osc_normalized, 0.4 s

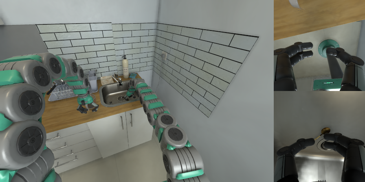R 944 -137 20, 32 19 -93, -50 86 0, 20, tips 0 -19 130, 12 18 131, -12 18 131. L 603 183 241, 0 0 -100, -14 -99 0, 30, tips 0 25 130, 12 -23 131, -12 -23 131. Camera 35 -20 797, 78 -19 -60, -23 -97 0

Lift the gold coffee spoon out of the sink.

[0.011, -0.016, -0.064, -0.002, 0.008, -0.012, 0.68, 0.000, 0.000, 0.000, 0.000, 0.000, 0.000, 0.000, 0.000, 0.000, 0.000, 0.000, 0.000, 0.000, 0.000, 0.000, 0.53, 0.000, 0.000, 0.000, 0.000, 0.000, 0.000, 0.000, 0.000, 0.000]
